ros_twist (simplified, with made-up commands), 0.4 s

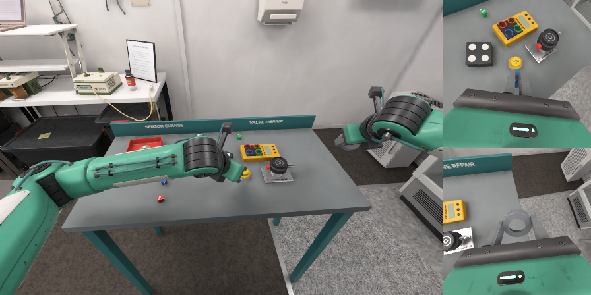R 600 -409 152, 63 -18 -75, -3 -98 21, 59. L 545 -54 83, 51 -43 -74, -64 -77 0, 9. Camera 140 -3 510, 77 -1 -64, -1 -100 0

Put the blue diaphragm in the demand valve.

right_twist: {linear: {x: 0.000, y: -0.001, z: 0.000}, angular: {x: 0.00, y: 0.00, z: 0.00}}
right_gripper: {position: 0.049}
left_twist: {linear: {x: 0.070, y: -0.209, z: 0.047}, angular: {x: 0.00, y: 0.00, z: 0.00}}
left_gripper: {position: 0.006}
